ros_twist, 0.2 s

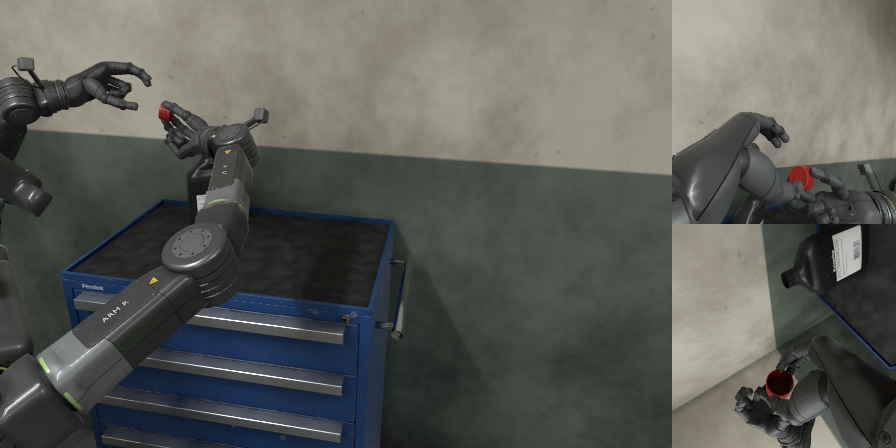R 467 283 1297, -45 72 53, 17 65 -74, 32, tips 15 23 124, 24 71 125, 7 70 125, -10 42 56, -22 42 51. L 418 318 1340, 79 -51 -33, -59 -55 -59, 56, tips 15 -11 125, 23 -82 125, 7 -82 125, -10 -40 66, -21 -39 60. Camera 125 -847 1540, 52 76 -40, 83 -56 2

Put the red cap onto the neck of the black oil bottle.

right_twist: {linear: {x: 0.016, y: -0.001, z: 0.041}, angular: {x: 0.09, y: 0.23, z: -0.08}}
right_gripper: {position: 0.017}
right_thumb: {thumb_x: 0.000, thumb_y: 0.000, thumb_z: 0.000}
right_index: {index_x: 0.000, index_y: 0.000, index_z: 0.000}
right_middle: {middle_x: 0.000, middle_y: 0.000, middle_z: 0.000}
right_ring: {ring_x: 0.000, ring_y: 0.000, ring_z: 0.000}
right_little: {little_x: 0.000, little_y: 0.000, little_z: 0.000}
left_twist: {linear: {x: 0.000, y: 0.000, z: 0.000}, angular: {x: 0.00, y: 0.00, z: 0.00}}
left_gripper: {position: 0.056}
left_thumb: {thumb_x: 0.000, thumb_y: 0.000, thumb_z: 0.000}
left_index: {index_x: 0.000, index_y: 0.000, index_z: 0.000}
left_middle: {middle_x: 0.000, middle_y: 0.000, middle_z: 0.000}
left_ring: {ring_x: 0.000, ring_y: 0.000, ring_z: 0.000}
left_little: {little_x: 0.000, little_y: 0.000, little_z: 0.000}
